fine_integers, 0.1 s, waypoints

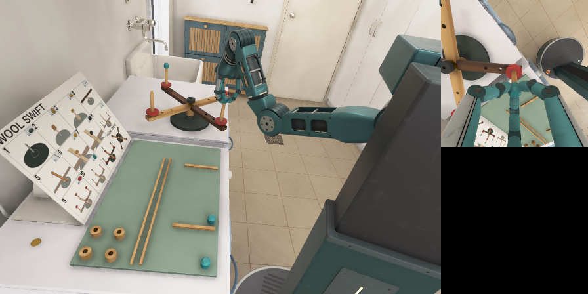R 323 494 199, 1 1 -100, -79 -61 -1, 17, tips 0 -16 151, 14 8 152, -15 9 151. Base. Camera -553 269 621, 79 19 -58, 32 -94 12
32323,49397,19925,-28089,13841,-124,1660,0,-1596,15141,1435,829,15190,-1496,864,15131,0,0,0

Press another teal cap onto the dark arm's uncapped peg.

31947,48760,17439,-28093,13843,-126,2861,0,1412,13138,-2462,-1170,11600,2301,-1034,11844,15,0,9
